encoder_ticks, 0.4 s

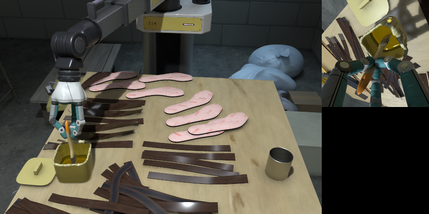R joints 15 151 147 7 -66 -137, 869 -191 142, 42 0 -91, -46 86 -21, 5, tips 0 -11 146, 7 4 144, -10 7 146. Torso joints 466. Camera 1518 137 704, -82 -9 -57, -10 99 0
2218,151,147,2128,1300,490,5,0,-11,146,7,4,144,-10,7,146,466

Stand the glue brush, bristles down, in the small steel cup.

2218,152,148,2128,1301,489,0,0,-6,144,5,3,143,-6,0,143,481
